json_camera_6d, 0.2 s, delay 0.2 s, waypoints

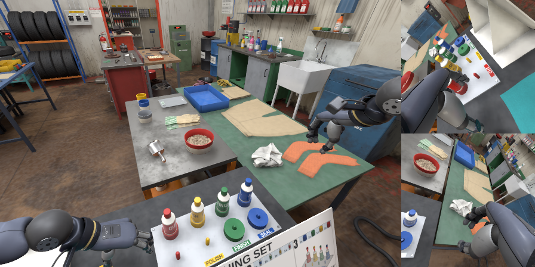R 343 31 510, 0 81 58, -4 -58 81, 32, tips 15 23 124, 24 71 126, 6 71 125, -10 41 66, -22 40 59. L -194 334 479, 0 82 57, -92 23 -33, 90, tips 15 6 124, 23 -100 126, 6 -99 126, -10 -40 66, -21 -39 60. Base. Head 0 35. Camera 1540, 0 -82 -57
{"right": {"position": [0.343, 0.031, 0.510], "rotation": [-0.999, 0.022, -0.037, -0.043, -0.581, 0.813], "gripper": 0.032, "thumb": [0.015, 0.023, 0.124], "index": [0.024, 0.071, 0.126], "middle": [0.006, 0.071, 0.125], "ring": [-0.010, 0.041, 0.066], "little": [-0.022, 0.040, 0.059]}, "left": {"position": [-0.194, 0.334, 0.479], "rotation": [0.397, 0.522, -0.755, -0.918, 0.227, -0.326], "gripper": 0.090, "thumb": [0.015, 0.006, 0.124], "index": [0.023, -0.100, 0.126], "middle": [0.006, -0.099, 0.126], "ring": [-0.010, -0.040, 0.066], "little": [-0.021, -0.039, 0.060]}, "base": [0.000, 0.000, 0.000], "head": [-0.001, 0.612]}

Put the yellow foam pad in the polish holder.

{"right": {"position": [0.343, 0.032, 0.510], "rotation": [-0.999, 0.028, -0.043, -0.051, -0.580, 0.813], "gripper": 0.032, "thumb": [0.016, 0.024, 0.124], "index": [0.024, 0.071, 0.125], "middle": [0.006, 0.071, 0.125], "ring": [-0.010, 0.041, 0.066], "little": [-0.022, 0.040, 0.059]}, "left": {"position": [-0.270, 0.361, 0.481], "rotation": [0.401, 0.519, -0.755, -0.916, 0.227, -0.331], "gripper": 0.090, "thumb": [0.015, 0.005, 0.124], "index": [0.023, -0.100, 0.126], "middle": [0.006, -0.098, 0.126], "ring": [-0.010, -0.040, 0.066], "little": [-0.021, -0.039, 0.060]}, "base": [0.000, 0.000, 0.000], "head": [0.002, 0.613]}
